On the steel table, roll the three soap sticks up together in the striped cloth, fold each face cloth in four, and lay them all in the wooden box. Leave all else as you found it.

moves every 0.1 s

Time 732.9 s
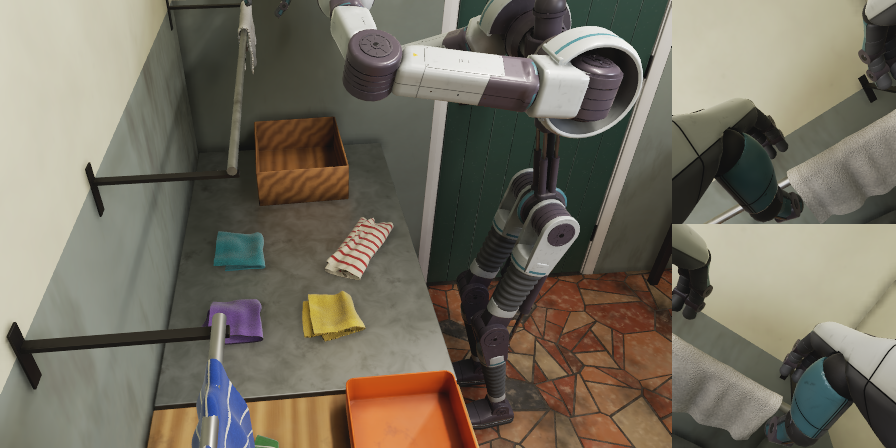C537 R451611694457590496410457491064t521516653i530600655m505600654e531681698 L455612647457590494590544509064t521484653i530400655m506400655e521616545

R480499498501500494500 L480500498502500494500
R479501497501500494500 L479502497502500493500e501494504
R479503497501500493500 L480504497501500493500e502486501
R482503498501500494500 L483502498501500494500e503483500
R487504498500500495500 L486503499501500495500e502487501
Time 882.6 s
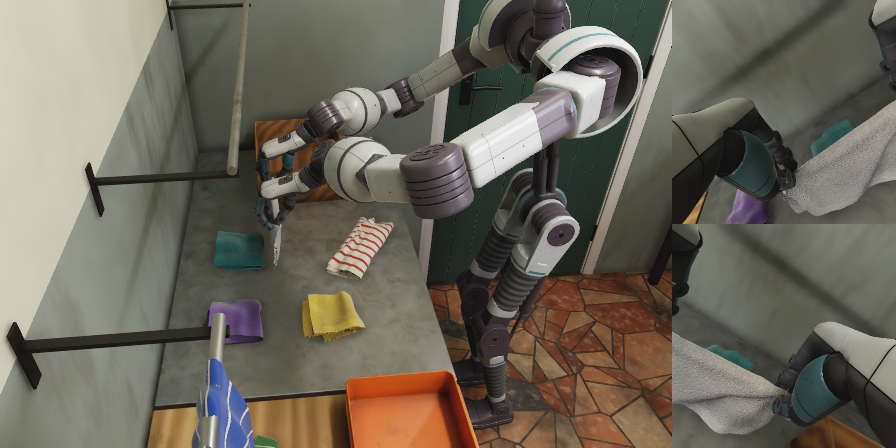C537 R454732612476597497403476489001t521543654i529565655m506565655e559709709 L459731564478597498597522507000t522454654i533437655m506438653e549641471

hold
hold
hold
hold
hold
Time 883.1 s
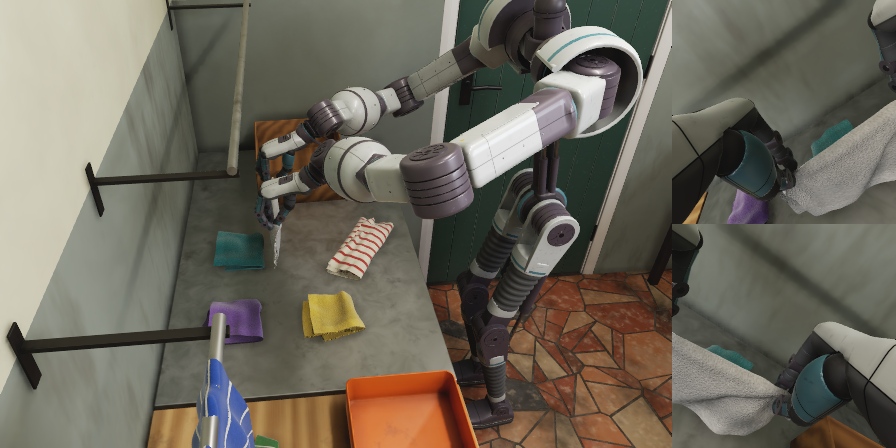C537 R454732612476597497404476489001t521543654i529565655m506565655e559709709 L459731564478597498597523507000t522454654i533437655m506438653e549641471

hold
hold
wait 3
R500501500503500501500 L500501499502501501500
R500501500506501502500 L500502499504501501500
R500502499508502502500 L499503498506501502500
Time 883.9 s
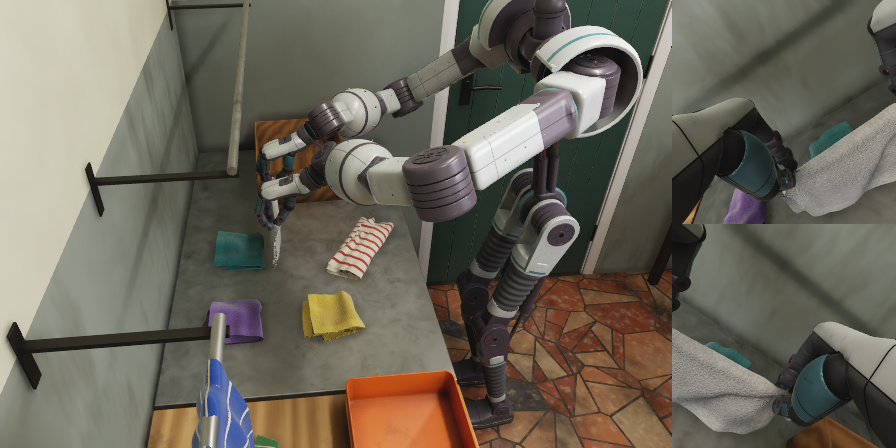C537 R454733613474597503404475489001t521543654i529565655m506565655e558709708 L459731564477597502597523507000t522454654i533437655m506438653e550642470

R499502498510503502500 L498503497507502502500
R498503498512503502500 L499504497508502503500
R498503499512503502500 L499504498509502503500
R499504499512503502500 L499504498509502503500
R499504499511503503500 L499504498508502502500
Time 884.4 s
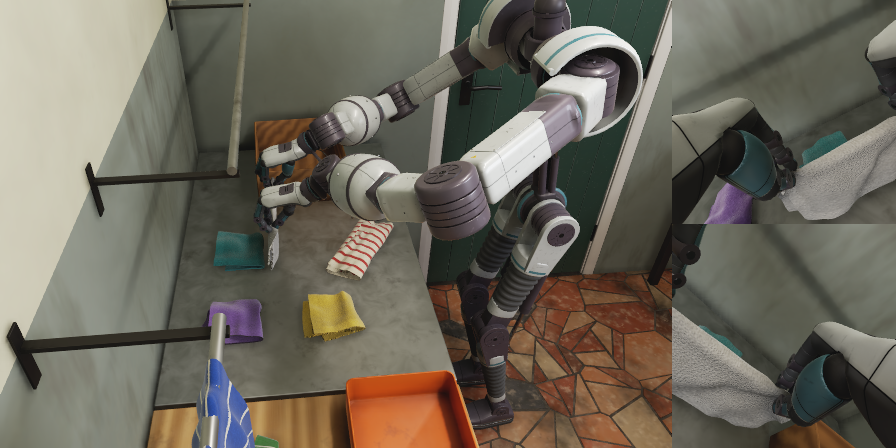C537 R453734613471593524404473489001t521543654i529565655m506565655e554710701 L458733564473595516596527507000t522454654i533437655m506438653e555647464

R499503499509503502500 L499502498506502502500e508505493
R499502500506502501500 L500502498504502502500
R500501501504501501500 L500501499
R500501501 L500501500501500500500
hold
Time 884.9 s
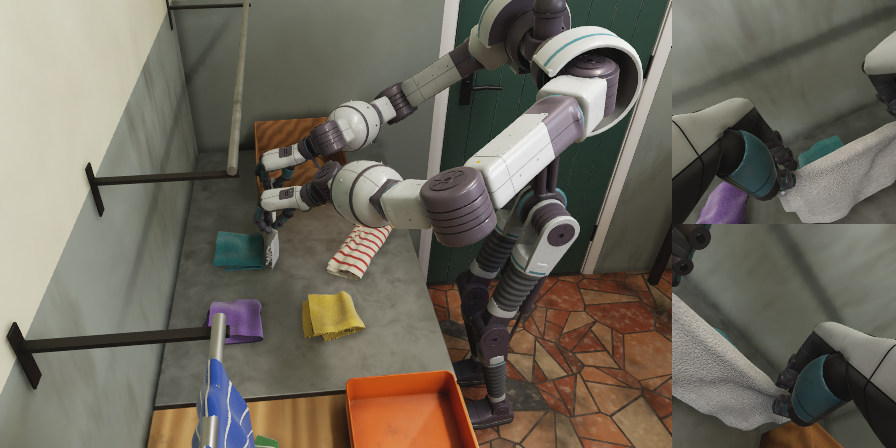C537 R453735613470590532405472489001t521543654i529565655m506565655e552710697 L458733564471593522596528506000t522454654i533437655m506438653e558649462

hold
hold
hold
hold
hold
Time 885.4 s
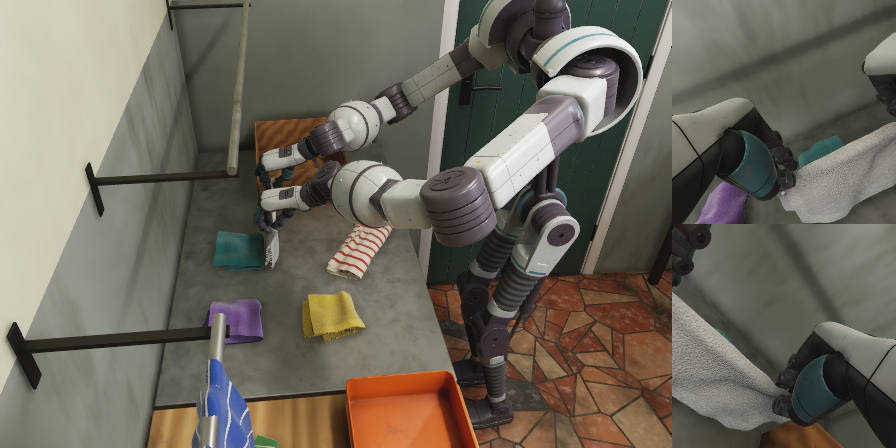C537 R453735613470590532405472489001t521543654i529565655m506565655e552710697 L458733564471593522596528506000t522454654i533437655m506438653e558649462

hold
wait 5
R500503502499500501500 L501503500498501501500
R501507503499499502500 L501507501495502503500
R502512504500499503500e507502508 L501512503493503504500
R501514504500499504500e508503509 L501514503492504504500
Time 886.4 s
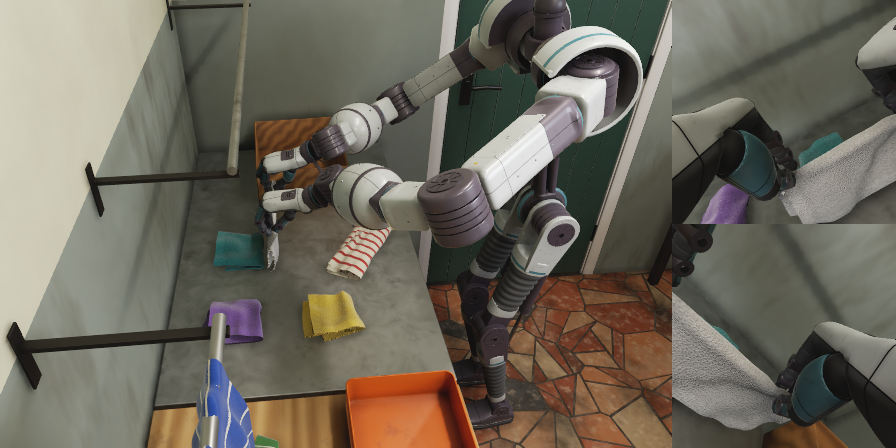C537 R453738614467589531406469488001t521543654i529565655m506565655e553711699 L458737565468593516595532501000t522454653i533437655m506438653e557651464

R501515505499499505500e510504509 L502514503493504505500
R502516505499499506500 L502515502494503505500
R504514505499499506500 L504514502496501505500
R506514505499500505500 L506514502498500505500
R509513505499500505500 L510513502499500505500e504514500
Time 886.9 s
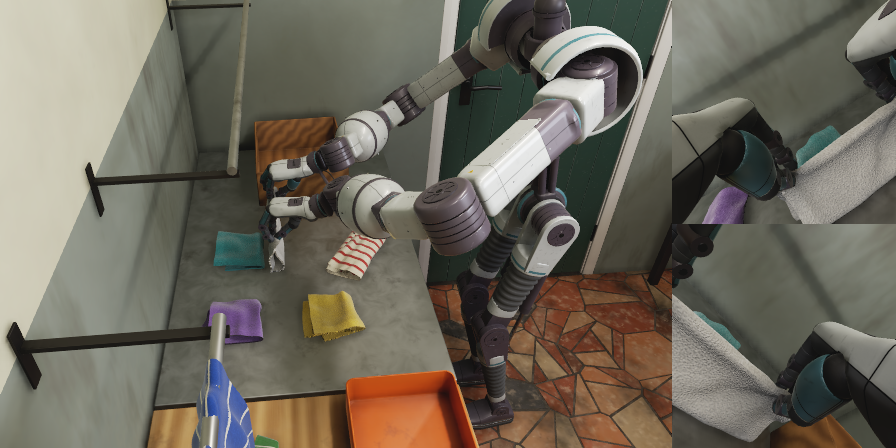C537 R455746615458586529409460488001t521543654i529565655m506565655e559714702 L460744566461591510591540495000t522454653i533437655m506438653e557657466

R513513505500500505500 L512513502500500505500
R515512505500500505500 L514513502500500505500
R515513505499500505500 L516513502500500505500
R514512505500500505500 L515512502500500505500
R514513505500500504500 L514512501500500504500
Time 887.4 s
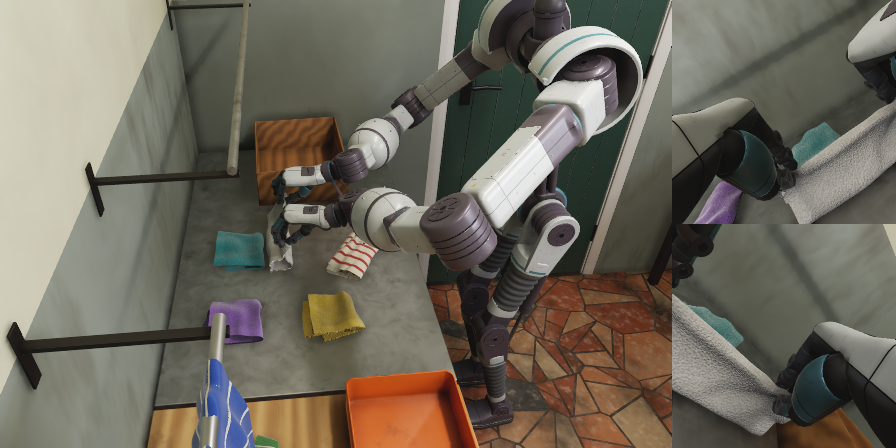C537 R462751617451582529413452488001t520544654i529565655m506565655e567718706 L467750568453588511588548495000t522454653i533437655m506438653e560666465

R514512504500500503500e512503508 L514513501500500504500e507512499
R515513504500500503500e512502508 L515512501500500504500e506511500
R514511504500500503500 L515512501500500503500
R514512503500500503500 L515512500500500502500
R513511503 L514511500500500502500
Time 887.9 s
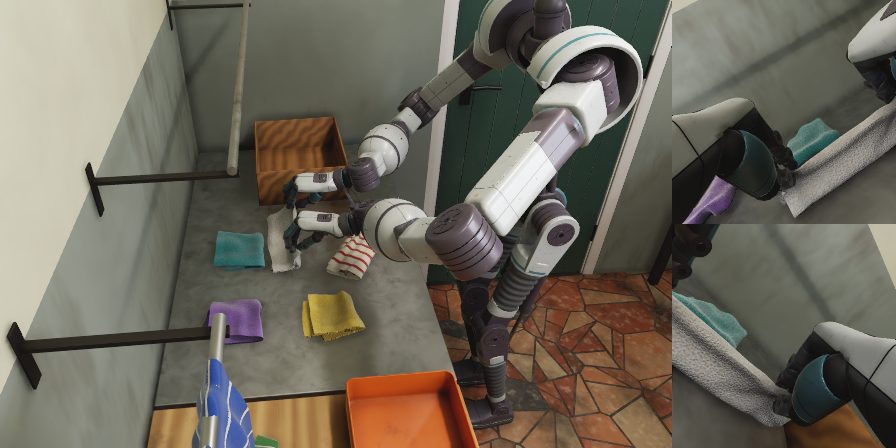C537 R469757618447580528416448488001t520544654i529565655m506565655e573720709 L475756569448585512585552495000t522454653i533437655m506438654e564672465

R513511503500500501500 L513510500499500502500
R513511503500500501500 L512511500
R513511502 L512511499500500501500e504507500
R513511502500500501500 L513511499e504506500
R512510503 L513511500500500501500e504507500
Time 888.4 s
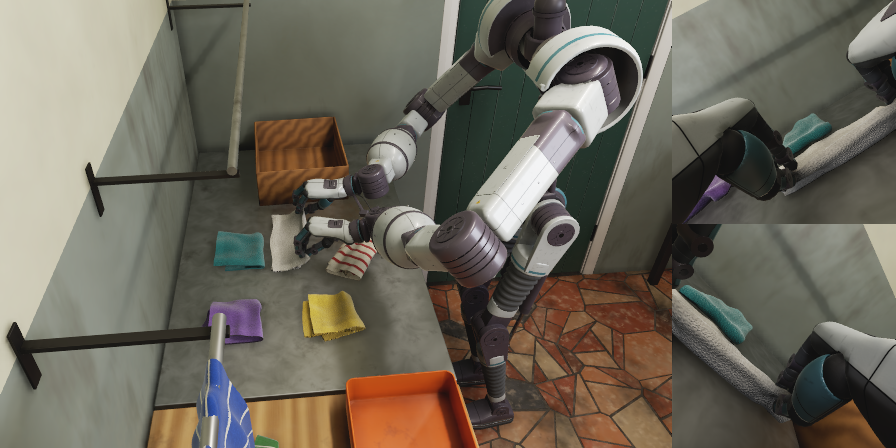C537 R476763619445579528416446489001t520544654i529565656m506565655e578722710 L481761570447584512584554495000t522454653i533437655m506438654e566676465

R511510503500500501500 L512510500
R510509503 L510509500
R508507502 L508507499
R505505502 L506505499
hold
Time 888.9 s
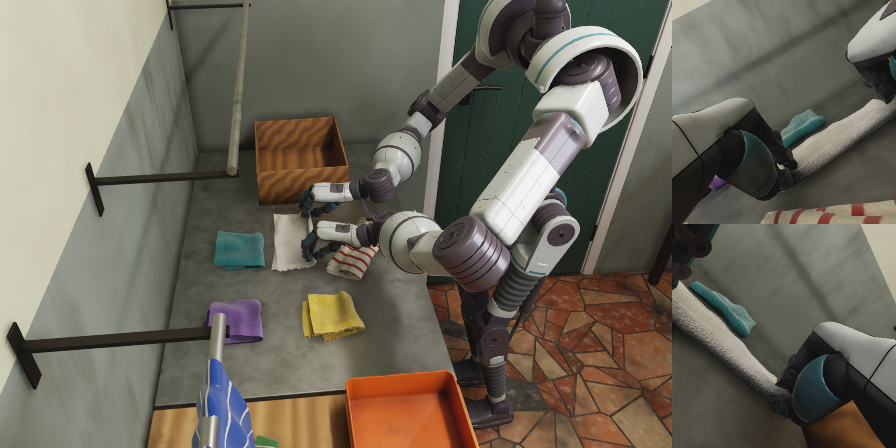C537 R480766620445579528417446489001t520544654i529565656m506565655e582723711 L485765571446583512584555495000t522454653i533437655m506438654e568680465

hold
R500501501
hold
R500501501499500500500 Lt502476491
Rt503517494i500492496m500499497 Lt501486494i497507496m500498499
R501500502t501497499i500511500m499513500 L501500499t500505499i497489500m500483501
R502500502t501483500i500523500m499523501e498497503 L502500499t499520500i498478499m500476501
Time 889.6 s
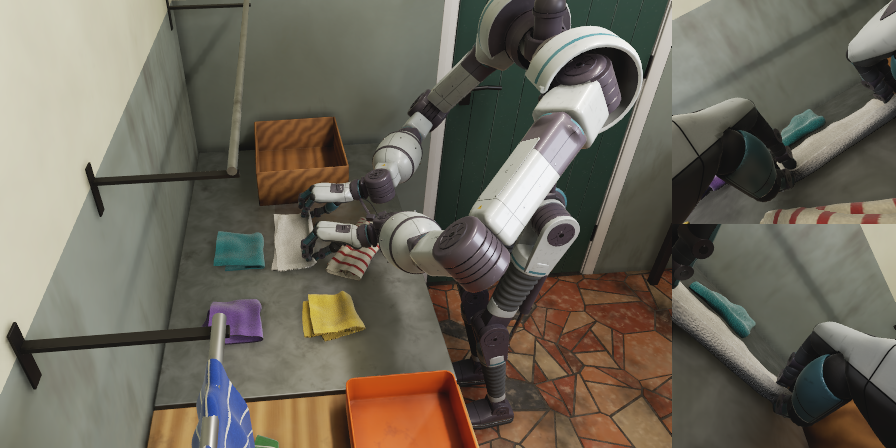C537 R480766620445579527417445489004t521545653i530569655m506570654e582723711 L486765571446584512584555495000t521453652i531433655m506432653e568680465

R503500501t501480500i500522499m500519499 L503499499t501523501i498478500m500482501
R503500500t500485500i500515499m500513499 L503499500i499482499m500487500
R503499500t500494500i500505500m500505500 L503499500t500506500i500492500m500494500
R503499500i500501500m500502500 L503499500t500501500
R503499500 L503499500
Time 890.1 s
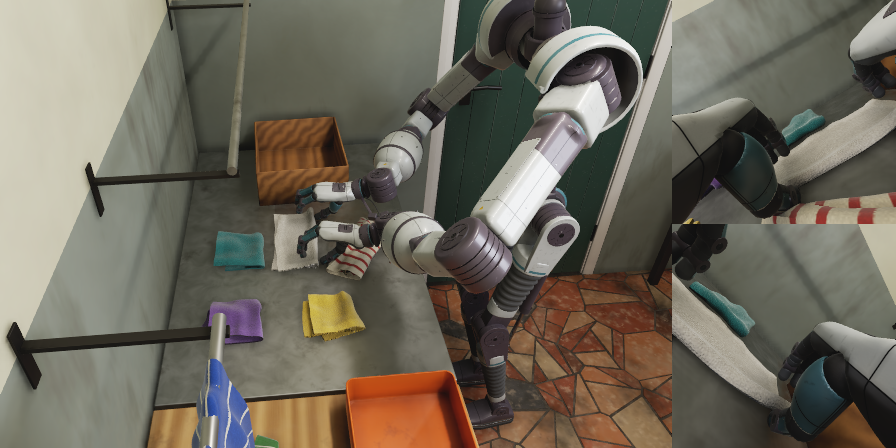C537 R482766620445579527417446489044t521526653i530591655m506591655e582723713 L487764570446584511584554495045t522475653i530409655m506410654e569680465

R503499500 L502499501i500501500
R503499500 L503498501
R504498500 L503497501
R504496501501500499500t500501500 L503496500500500499500
R503495501501500498500 L504495501500500498500e497494499
